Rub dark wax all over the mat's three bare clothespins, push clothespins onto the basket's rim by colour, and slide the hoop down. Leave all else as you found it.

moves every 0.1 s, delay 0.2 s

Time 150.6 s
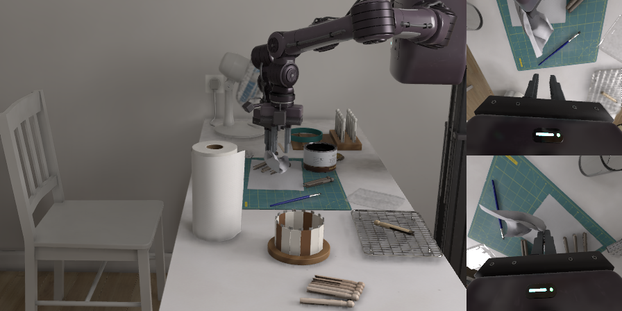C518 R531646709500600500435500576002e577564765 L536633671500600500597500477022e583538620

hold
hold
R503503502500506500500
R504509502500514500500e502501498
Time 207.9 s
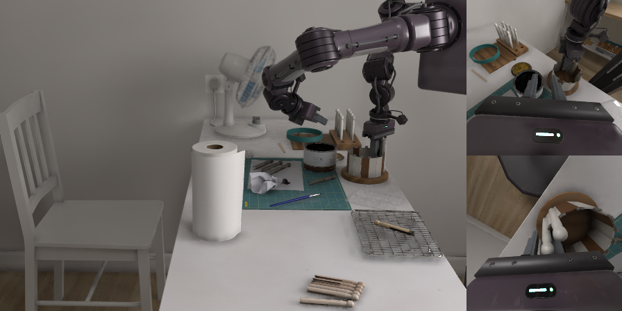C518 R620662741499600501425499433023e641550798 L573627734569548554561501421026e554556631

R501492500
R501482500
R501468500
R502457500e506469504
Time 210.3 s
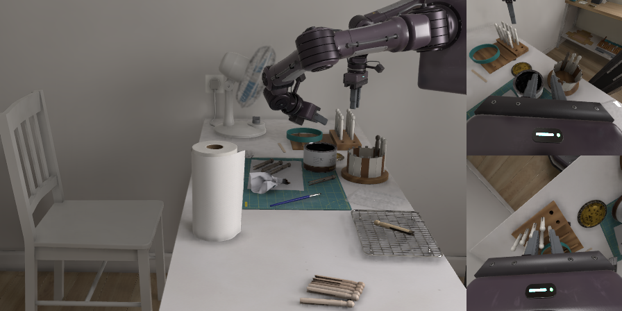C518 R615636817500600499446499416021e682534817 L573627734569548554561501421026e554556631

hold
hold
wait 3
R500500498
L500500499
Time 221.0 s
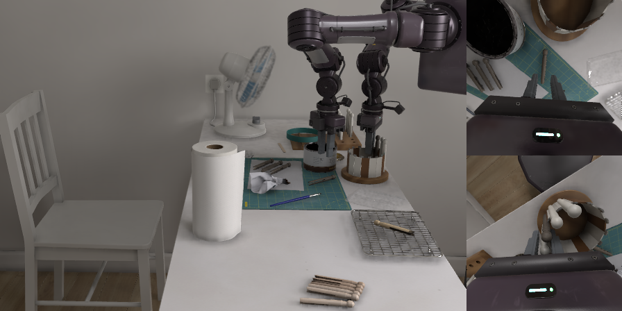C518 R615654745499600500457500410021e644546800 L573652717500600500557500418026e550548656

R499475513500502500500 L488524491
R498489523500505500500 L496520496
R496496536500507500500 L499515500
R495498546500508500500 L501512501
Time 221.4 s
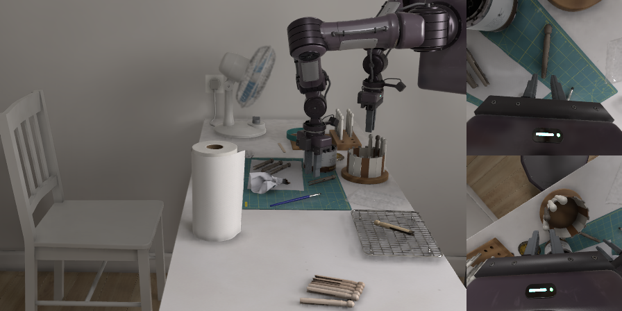C518 R614638747499600500456500410021e649536804 L564665710500600500557500418026e550553651

R494499551500509500500 L501507501
R494500553500510500500e525497511 L501503499499500500474
R494499553500510500500
R493499552500510500500
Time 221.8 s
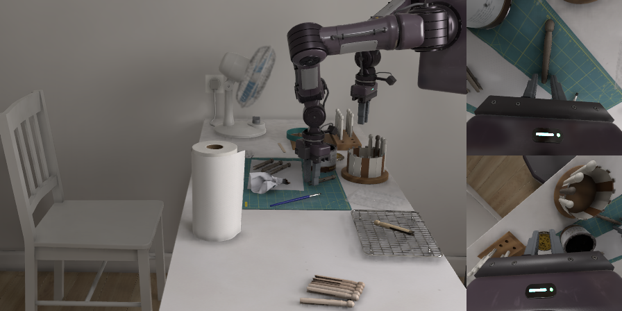C518 R612636763499600500447500415021e661535810 L563671711500600501557501418026e550556653

R493499552500510500500
R493499552500510500500 L501499500
R493499552501510500500
R494499550501509500500
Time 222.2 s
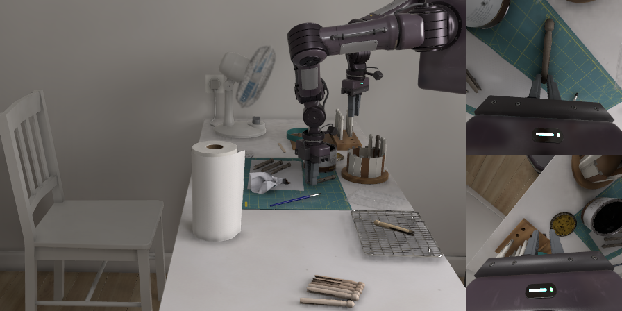C518 R608636790500600500433499426021e671534814 L563671710500600500557500418012e550556653

R495499542500508500500
R496499533500506500500e494499498
R498499520501504500500
R498499509 L501499499
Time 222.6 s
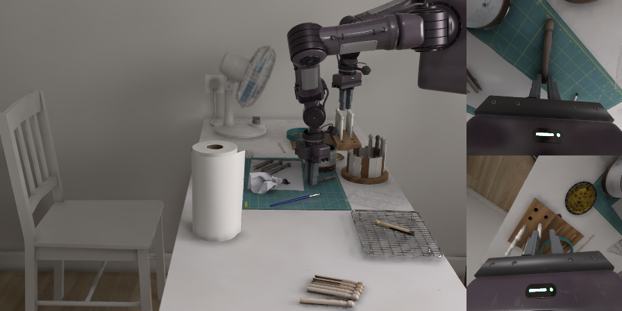C518 R605636810500600500424500435021e673535815 L563671711500600500557500418011e550556653

R500499503 L501494499
L500486499
R501499499 L501474499
L501463500
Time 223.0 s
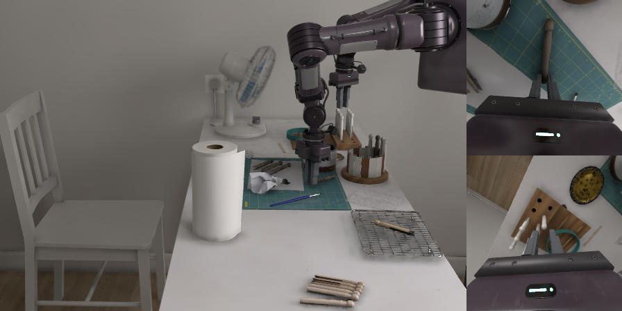C518 R604636818500600500421500439021e672535814 L564671711500600500557500418011e550556653

L501457499e499478491
Re497500499 L501456499500500500500e500477492
L500464499e501483495
L501476499e501490498
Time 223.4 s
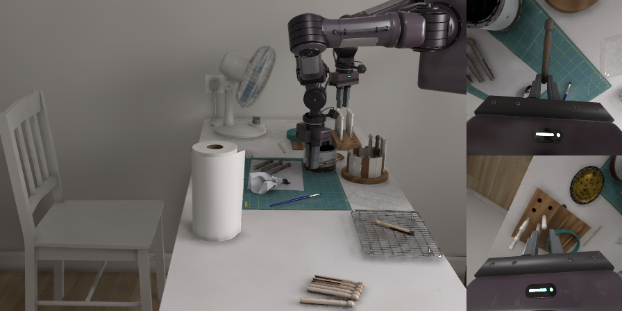C518 R604636818500600500421500439021e672535814 L564655711500600500557500418011e550548648

L501487500e500494499
L500495500
hold
hold
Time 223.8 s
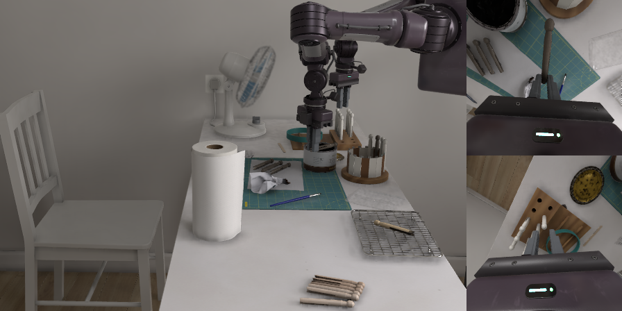C518 R604636818500600500421500439021e672535814 L564644711500600500557500418011e550542645

hold
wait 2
R501500499500509500500
R501502499500519500500
R501505499500531500500
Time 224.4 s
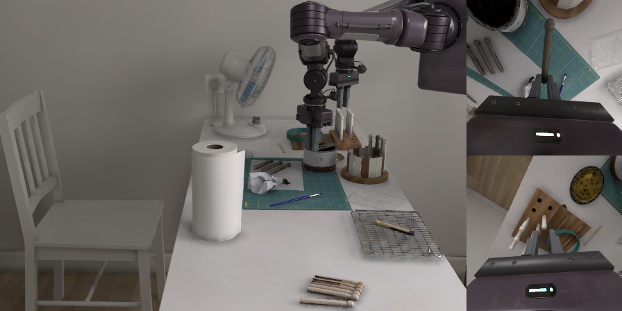C518 R604636818500600500421500439021e672534814 L563644710500600500557500418011e550542645

R501507499500541500500
R501507499500545501500
R502509499500545501500
R502515499500537500500
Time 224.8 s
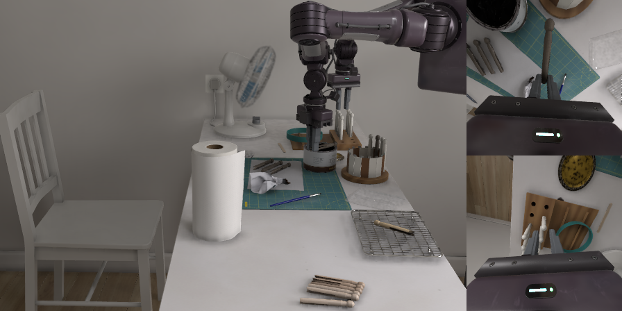C518 R604638818500600500404500471021e672539815 L563644710500600500557500418011e550542645

R501524499500526500500e492514499
R500533499500514500500
R501539500
R501538499
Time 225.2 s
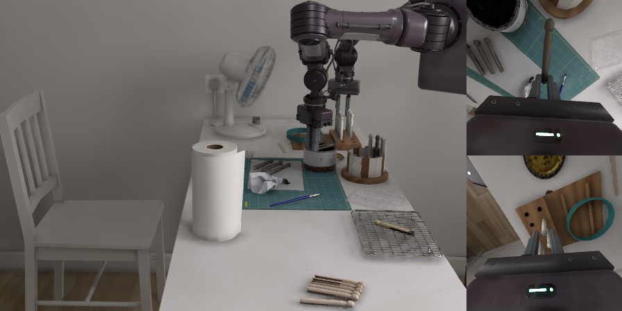C518 R604646818500600500406500534021e672545815 L564644711500600500557500418011e550542645

R501531499
R501521499
R501512500
R501505499 L501499499
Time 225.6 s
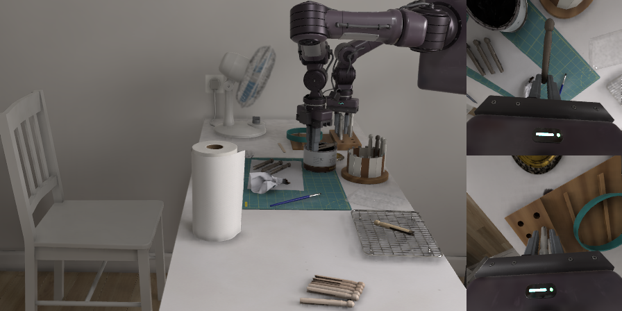C518 R604662818500600500408500538021e668553814 L563644711500600500557500418011e550542645

R501503499500500500479
hold
hold
hold
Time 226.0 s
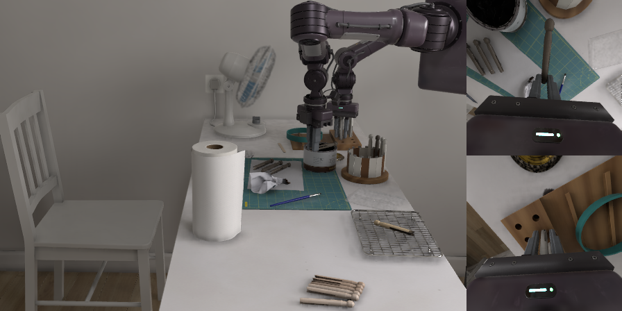C518 R604665818500600500408500538021e667555813 L564644710500600500557500418011e550542645

hold
hold
R501501500
R501494500
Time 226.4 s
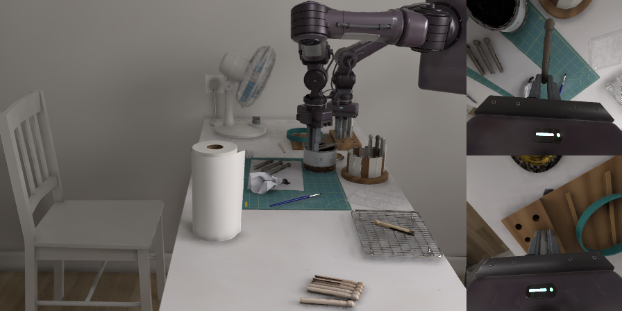C518 R604665818500600500408500538012e667555813 L564644710500600500557500418011e550542646

R501483500
R501467499
R502455498e506476504
R501450498
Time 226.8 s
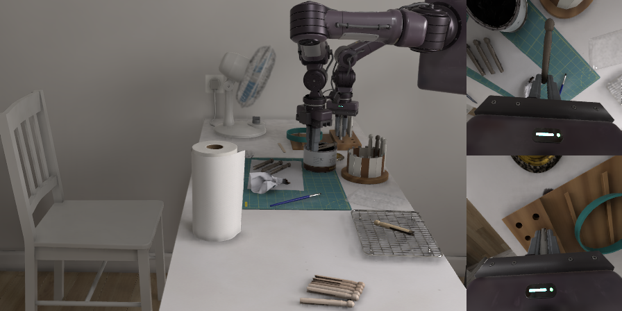C518 R604662818500600500408500538012e668554814 L563644711500600500557500418011e550542645

R501451498500499500500
R501459493500495500500
R502469485500489499500
R503482473500480499500
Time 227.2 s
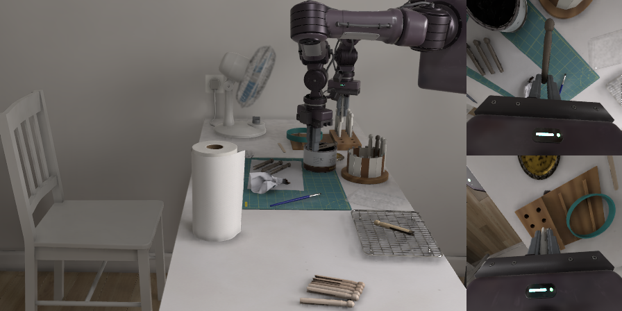C518 R604641817499600501407499538012e673543816 L564644710500600500557500418011e550542645

R504492462500471500500
R505497453500464500500e493491497
R505499447500460500500
R504499445500459500500
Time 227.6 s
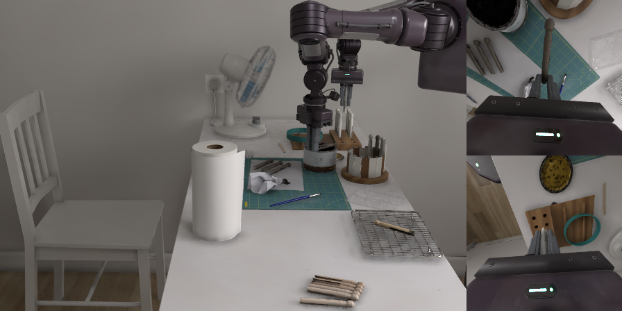C518 R605632809500600501401500515012e675538816 L563644711500600500557500418011e550542646

R504499446500459500500
R505500446500459499500
R505500446499459499500
R505499446499458500500e471493485
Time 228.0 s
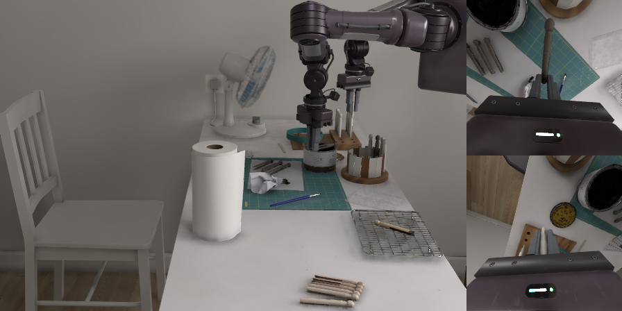C518 R607632783499600501415500448012e668535813 L563644710500600500557500418011e550542645

R505499447500459500500
R504499453500464500500
R504500460499470500500
R503500473499479500500
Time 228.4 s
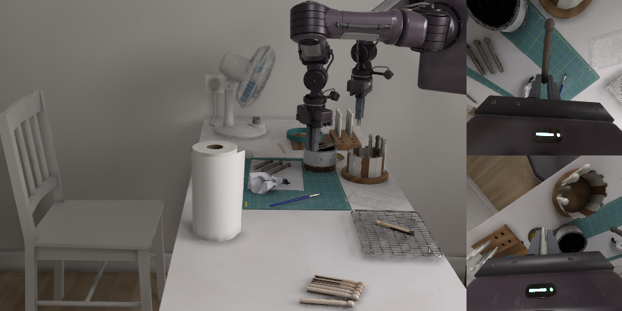C518 R608632762500600500456500410012e655532807 L563644710500600500557500418011e550542646

R503500485500488500500
R502499493500495500500
R502499498
hold
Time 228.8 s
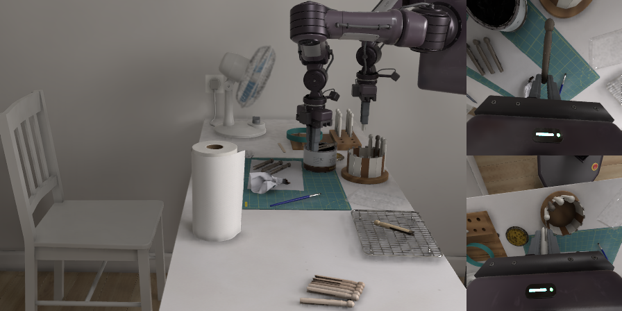C518 R609632746500600501497501400012e647532801 L563644710500600500557500418011e550542646

hold
hold
R501505500500499500500
R501511500
R501520500
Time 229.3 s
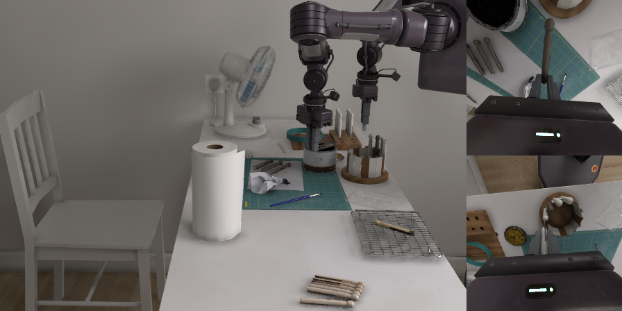C518 R610632746500600500498500400012e647532801 L563644710500600500557500418011e550542645

R501526501500500501500
R501525501
R501519500
R502515500
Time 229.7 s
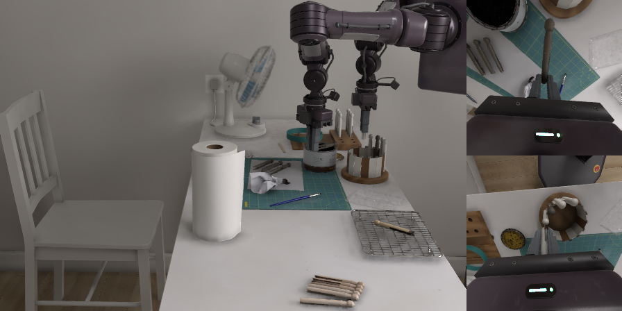C518 R609640746500600500499500400012e645537800 L563644710500600500557500418011e550542645

R502512500e498505499
R502515500e497507498
R502521500e496513497
R502526500e495516497
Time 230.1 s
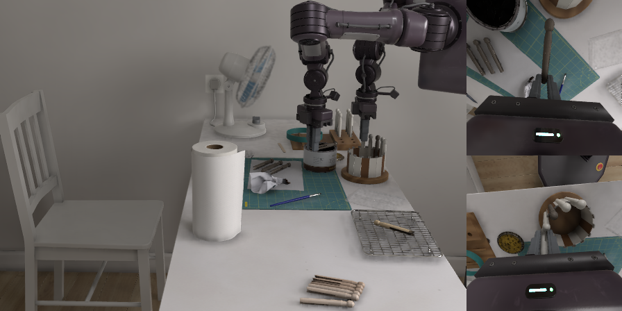C518 R610646746499600501499501400012e644540800 L564643710500600500557500418011e550542646

R499501501500500500500
hold
hold
hold
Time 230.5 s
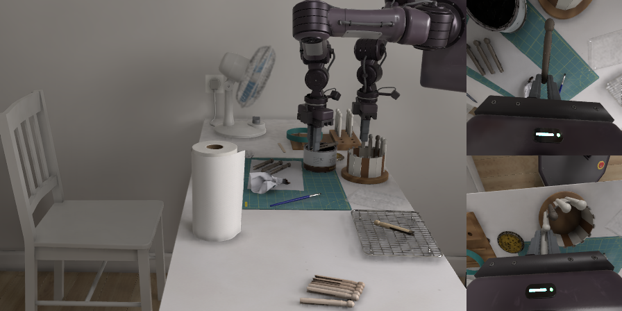C518 R610646746498600501499501400012e643540800 L564644710500600500557500418011e550542646

hold
R501497499
R501492500
R501484500
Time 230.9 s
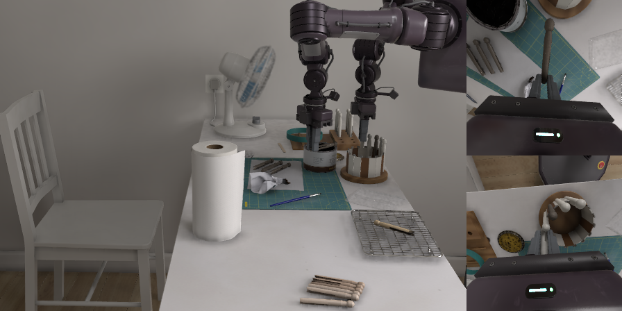C518 R609646746499600501499501400012e643540800 L564644710500600500557500418011e550542646

R502478500500501500500
R502479500500508500500
R502484500500517500500
R501490499499530500500
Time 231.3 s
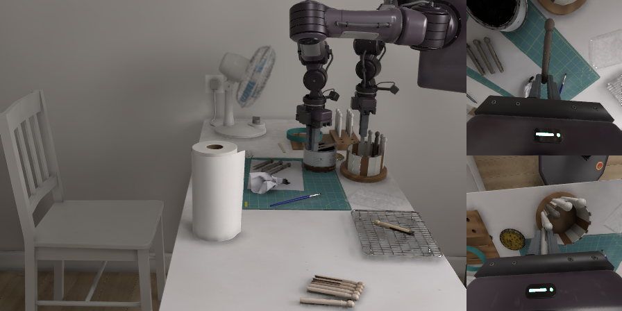C518 R609642746499600501499501400012e644537800 L563644710500600500557500418011e550541646

R501495500499541500500 L501500500
R501497500499546500500e502507502
R502497500500547500500e500499500
R503497500500548500500e499495498
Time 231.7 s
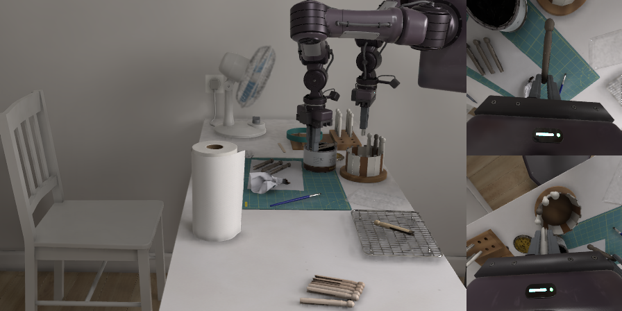C518 R609636746499600501464500407012e646538802 L563644710500600500557500418011e550541646

R502497499500548501500
R501497499500547501500e501499502
R502497500499547500500e500495499
R502497500499547500500
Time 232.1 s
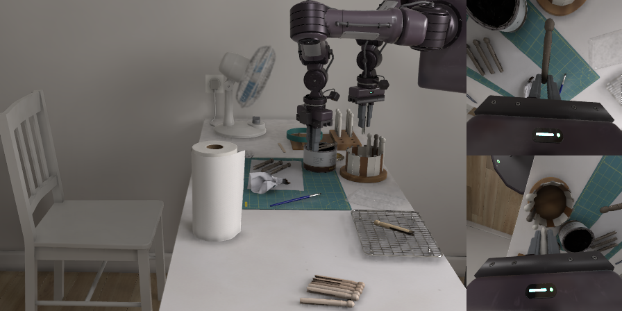C518 R609635746499600501407499463012e647537802 L564644710500600500557500418011e550542646

R502497500499548500500e501499500
R502497500500548500500e500495500
R502497499500547500500
R502498499499546500500e500496499
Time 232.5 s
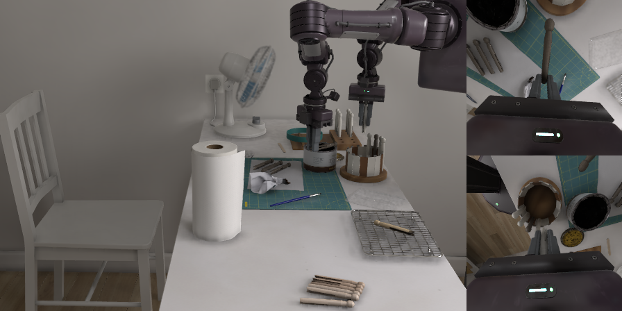C518 R609634746499600500406499534012e647536802 L563644710500600500557500418011e550542646

R501498500499542500500e501492500
R501497500500530500500
R502498500500517500500
R502499500500507500500
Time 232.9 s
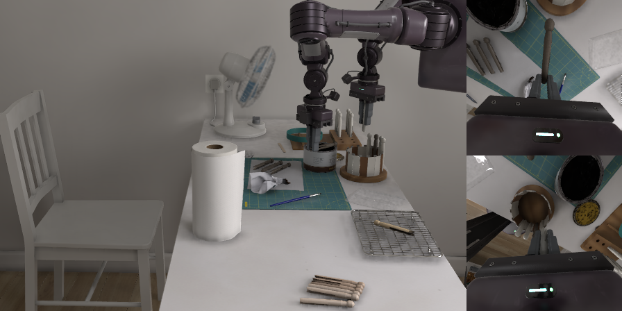C518 R610633746500600500449500586012e647534802 L563644710500600500557500418011e550542646

hold
R501500500
R501500500500500500500
hold
hold
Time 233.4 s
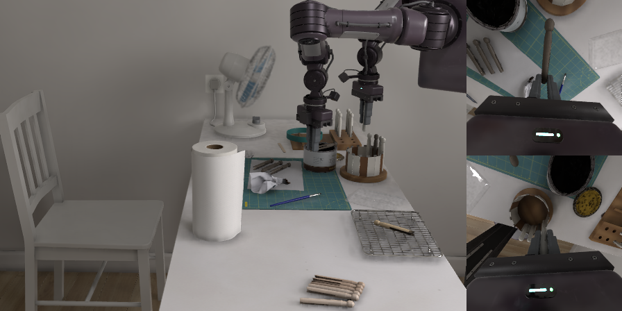C518 R610632746500600500464500593012e647535802 L563644710500600500557500418011e550542646

R500499505
R500498510500499500500
R500498508
R501499503
hold
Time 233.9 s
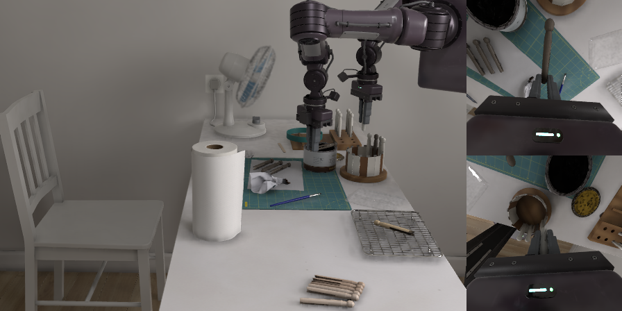C518 R609632748500600500463500593012e649535803 L563644710500600500557500418011e550542646

hold
hold
R501505500
R501512500500499500500
R501520500
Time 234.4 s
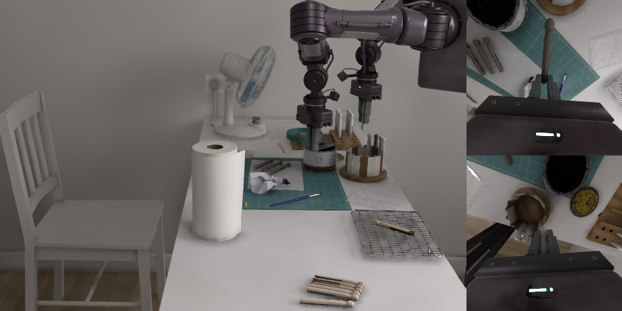C518 R609632748500600500463500593012e649535803 L563644710500600500557500418011e550542646

R501526500e495513498
R501525500
R501519500
R502515500
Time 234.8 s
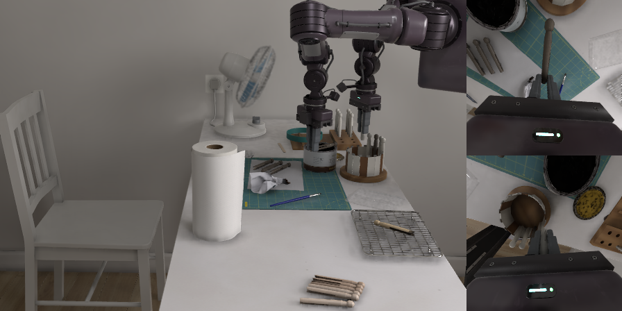C518 R609642749500600500462500593012e647539803 L563644710500600500557500418011e550542646

R502512500
R502513500
R501514500
R501513500
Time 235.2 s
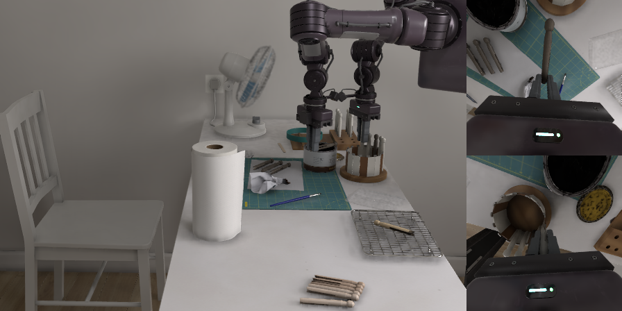C518 R609649749500600500462500593012e646544802 L563644710500600500557500418011e550542646

R502511501
R502511501
R502509501
hold
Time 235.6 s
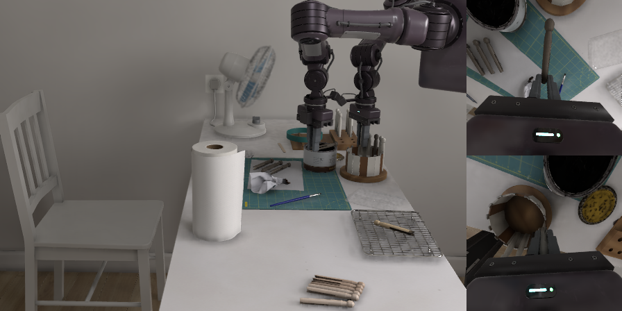C518 R609652749499600500462500592012e645546802 L564644710500600500557500418011e550542646

hold
R502509500
R502512500
R503517500
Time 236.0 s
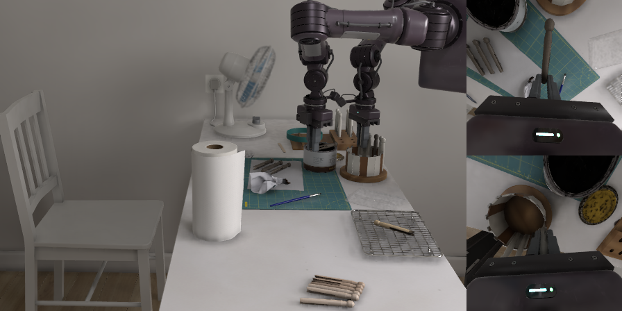C518 R609653749500600500462500593012e645547802 L564644710500600500557500418011e550542646

R503521500e497510497
R503522500
R503521500
R503519500
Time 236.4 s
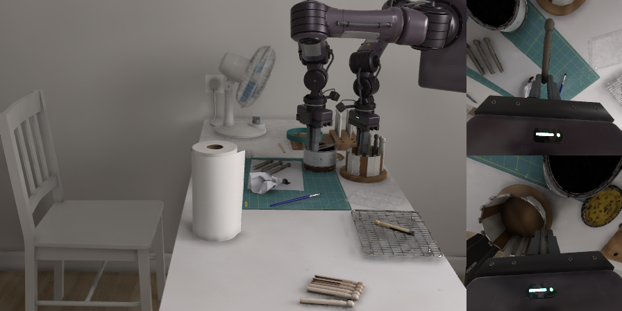C518 R609658749500600500462500593012e645549801 L563644710500600500557500418011e550542646

R503515500
R503511500
hold
hold
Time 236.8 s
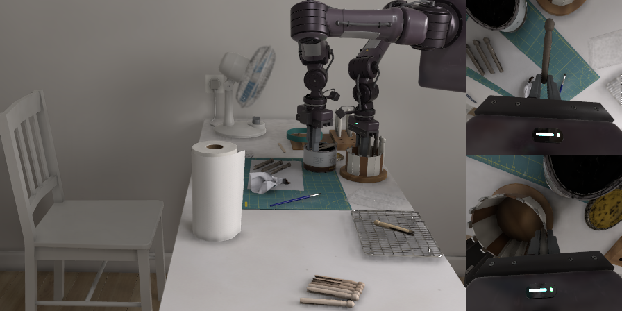C518 R609662749500600500462500593012e644552800 L564644710500600500557500418011e550541646

R502505500
R501501500500500500510
R501500500500500500509
hold
hold
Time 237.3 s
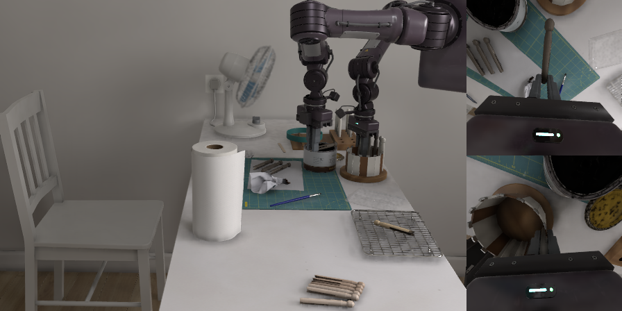C518 R609662749500600500462500592012e644552800 L563644710500600500557500418011e550542646

R501499500
R501492500
R501482500
R502468500e503479504
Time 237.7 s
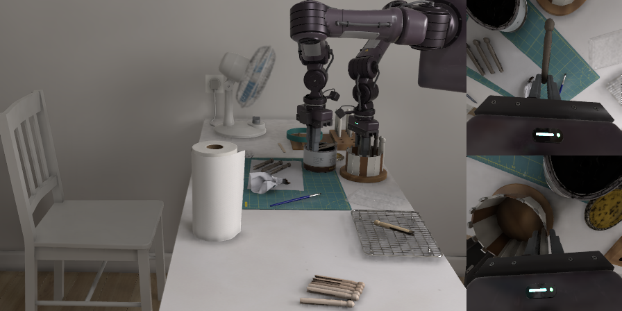C518 R609661749500600500462500593021e644552800 L563644710500600500557500418011e550541646

R501457500
R501455500500499501500
R500459500499497501500
R497468500498490503500 L504499504502500497500
